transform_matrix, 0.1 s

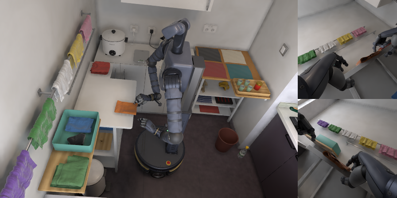R 290 -15 -5, 76 46 -46, 39 24 89, 22, tips 15 21 124, 15 73 125, 6 43 74, -10 40 67, -22 39 59. L 239 175 -1, 83 -36 -43, -39 17 -90, 31, tips 15 -15 124, 15 -78 125, 7 -44 74, -10 -40 66, -21 -39 60. Base. Camera 253 1202 1370, -4 -69 -73, -99 -5 9
right matrix: -0.514 0.390 0.764 0.290 0.858 0.236 0.456 -0.015 -0.002 0.890 -0.456 -0.005; gripper: 0.022; thumb: 0.015 0.021 0.124; index: 0.015 0.073 0.125; middle: 0.006 0.043 0.074; ring: -0.010 0.040 0.067; little: -0.022 0.039 0.059
left matrix: -0.399 -0.395 0.827 0.239 -0.917 0.173 -0.360 0.175 -0.001 -0.902 -0.431 -0.001; gripper: 0.031; thumb: 0.015 -0.015 0.124; index: 0.015 -0.078 0.125; middle: 0.007 -0.044 0.074; ring: -0.010 -0.040 0.066; little: -0.021 -0.039 0.060
base: 0.000 0.000 0.000

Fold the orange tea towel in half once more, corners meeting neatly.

right matrix: -0.511 0.396 0.763 0.296 0.860 0.232 0.455 -0.014 0.003 0.889 -0.459 -0.005; gripper: 0.017; thumb: 0.015 0.025 0.124; index: 0.015 0.069 0.125; middle: 0.006 0.043 0.075; ring: -0.010 0.040 0.066; little: -0.021 0.039 0.059
left matrix: -0.399 -0.395 0.827 0.240 -0.917 0.173 -0.360 0.175 -0.001 -0.902 -0.431 -0.001; index: 0.015 -0.077 0.125; middle: 0.006 -0.044 0.073; ring: -0.010 -0.040 0.065
